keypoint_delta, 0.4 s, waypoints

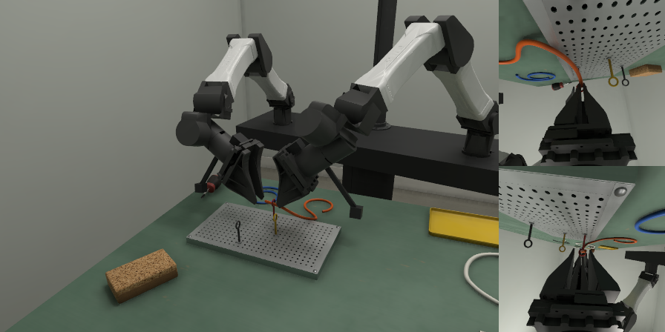R -7 381 706, 69 51 -51, 55 8 83, 26. L 49 381 674, -74 61 27, -39 -6 -92, 4. Camera 1241, -2 40 92, 100 6 0

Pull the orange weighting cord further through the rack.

R526500488500505506498505507 L500500500502500504498500496
